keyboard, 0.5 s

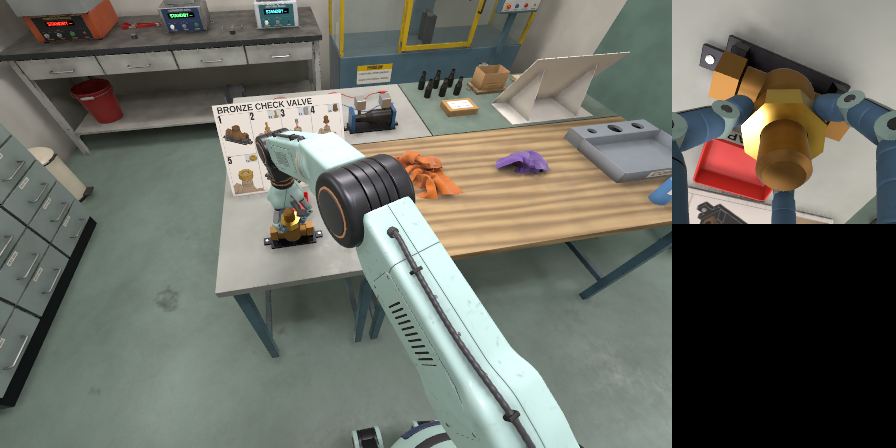R -134 642 540, 0 100 0, -100 0 -5, 50, tips 0 -33 146, 29 16 145, -30 17 146. Camera 1534, 0 77 63, 100 0 0

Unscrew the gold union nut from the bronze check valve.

> r1 q56 x15 index -2 1 0 middle 1 1 0
